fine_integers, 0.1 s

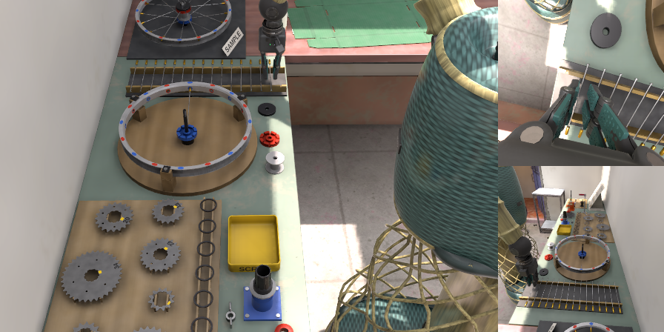R 564 -503 70, 1 0 -100, 98 18 1, 17. Base. Camera 375 948 1130, 12 -69 -72, -98 -18 0
56376,-50283,7003,20042,24096,104,1700,0,0,0

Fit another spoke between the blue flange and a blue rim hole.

56223,-50483,5548,20033,24080,36,1700,-3,0,-4
